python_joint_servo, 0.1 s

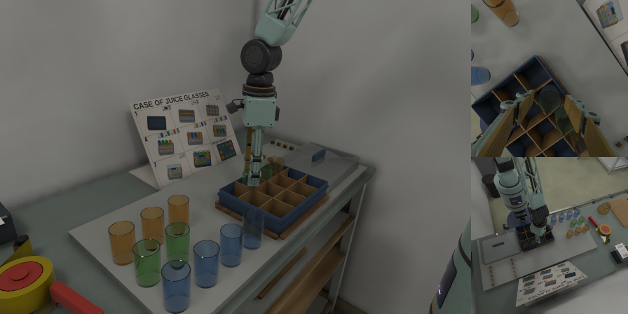R joints -8 35 119 0 26 -37, 676 95 947, 0 0 -100, 71 -71 0, 76. Torso joints 151. Camera 202 780 1363, 57 -72 -40, -77 -64 5
arm.servo_j([-0.146, 0.604, 2.084, -0.001, 0.453, -0.637])
arm.gripper.move(0.076)
torso.move(0.151)

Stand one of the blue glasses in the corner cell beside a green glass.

arm.servo_j([-0.146, 0.598, 2.084, -0.001, 0.459, -0.637])
